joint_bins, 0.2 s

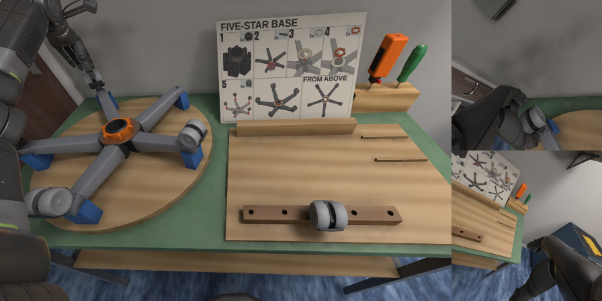R joints 124 88 -59 127 -79 104 -140, 328 -360 255, 0 0 -100, 100 0 0, 96, tips 15 -12 123, 21 106 124, 4 106 125, -13 107 122, -28 104 102. L joints 110 62 -74 45 55 -80 33, 567 687 168, 0 0 -100, -60 -80 0, 66, tips 15 -6 124, 21 -87 126, 4 -87 125, -12 -88 122, -28 -90 109. Torso joints 175. Base. Head 22 39. Camera 159 33 433, 60 29 -74, 37 -93 -6

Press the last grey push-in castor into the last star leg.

128 128 128 128 128 128 128 255 128 128 128 128 128 128 128 128 128 128 128 128 128 128 128 128 142 134 169 136 114 130 176 128 128 128 128 128 128 128 128 128 128 128 128 128 128 128 128 128 128 128 128 128
